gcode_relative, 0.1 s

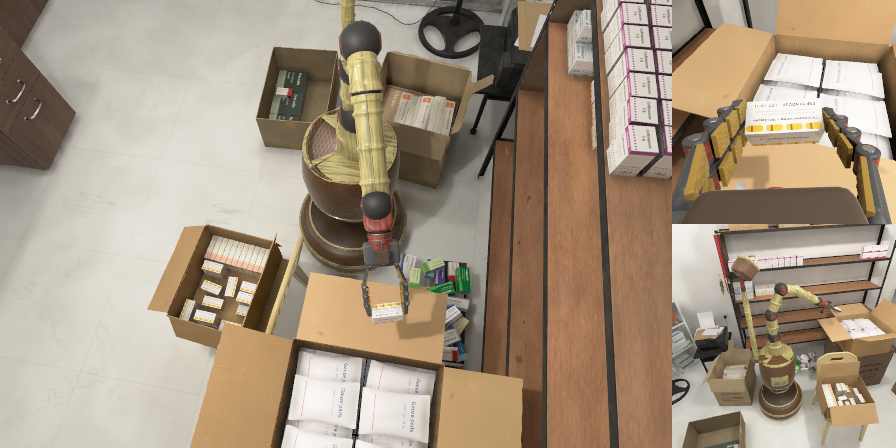R 224 -679 1060, 23 -83 -51, -96 -27 0, 80. Base. Camera 212 -1007 2323, -12 39 -91, 98 18 -5

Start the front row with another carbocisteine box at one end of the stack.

G91 G1 X5.9 Y2.1 Z1.1 A0.3 B0.0 C0.5 S76.6
